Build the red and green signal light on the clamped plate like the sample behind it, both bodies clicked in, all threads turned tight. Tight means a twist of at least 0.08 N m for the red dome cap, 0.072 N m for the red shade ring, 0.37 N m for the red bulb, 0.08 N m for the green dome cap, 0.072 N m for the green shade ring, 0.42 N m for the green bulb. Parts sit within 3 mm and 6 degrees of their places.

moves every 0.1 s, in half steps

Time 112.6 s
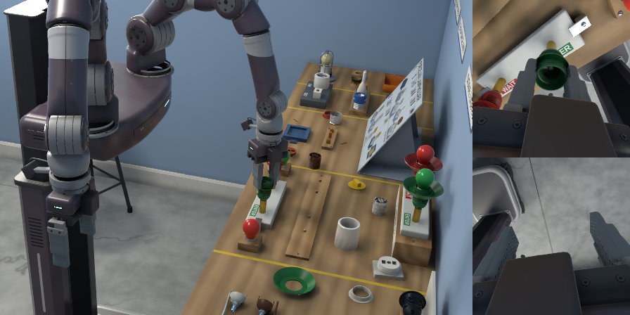C528 R438682498500600500475500403094e432574545 L534720627501600499412500452037e507600644

hold
hold
hold
hold
hold
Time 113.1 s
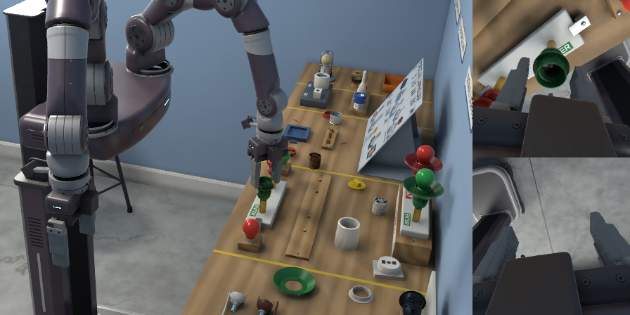C528 R438682498501600500475500403094e432574545 L534718627501600500412500452054e507599644

hold
hold
R538516504493484498460 L497482503
R582534507487466499460 L499462509500498500500
R602542508484458498460 L506448536500490500500
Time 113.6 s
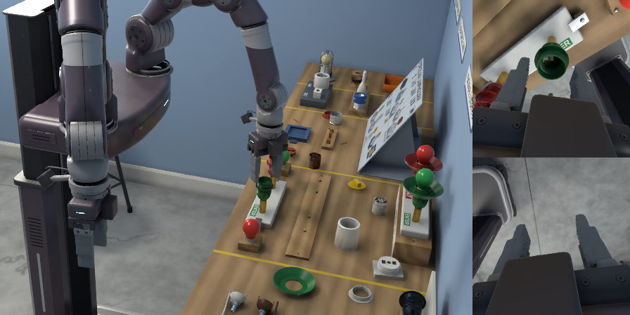C528 R446686498501600495486495401061e436576545 L534715628501600500412500452054e506596645

R604542509485458495460 L513444572500480500500
R602540510484460493460 L514454597500472500500
R602540510483460494500 L515470610501466502500
R602540510484462493500 L516482614501464502500
R604542509484462491500 L517488616502464499500
